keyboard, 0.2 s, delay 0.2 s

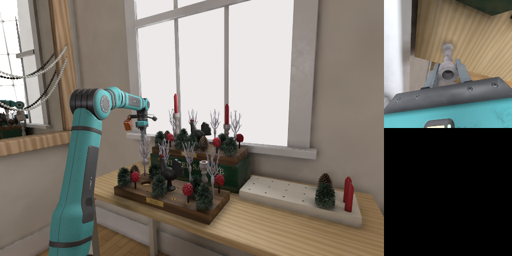R -324 265 1353, 0 100 0, 0 0 -100, 37. Camera 445, 0 15 99, 100 2 0

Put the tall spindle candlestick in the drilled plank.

> r8 x11
